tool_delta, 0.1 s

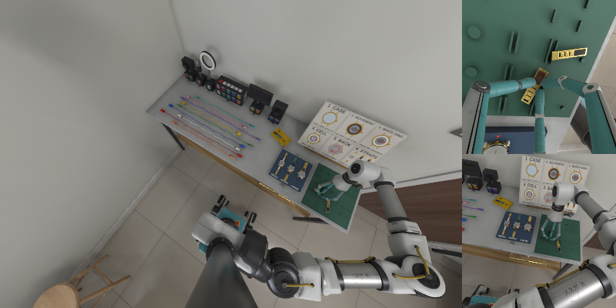R 525 927 108, -14 96 -23, -71 -26 -65, 10, tips 0 -13 199, 8 6 199, -9 6 198. Base. Camera 952, -1 93 36, 100 1 0

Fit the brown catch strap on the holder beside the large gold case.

R501501499500500500490t500508498i492494497m507495497 B500500500
